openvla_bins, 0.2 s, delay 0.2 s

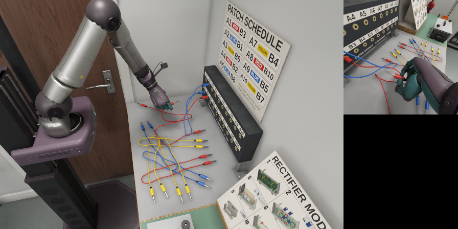R -8 -43 1067, 38 44 81, 39 72 -57, 2, tips 19 34 106, 18 57 108, 7 45 62, -10 43 56, -22 42 51. Base. Camera 836, -1 -73 -69

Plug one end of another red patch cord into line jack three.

151 128 134 129 129 130 0 128 128 128 128 128 128 128 128 128 128 128 128 128 128 128 128 128 128
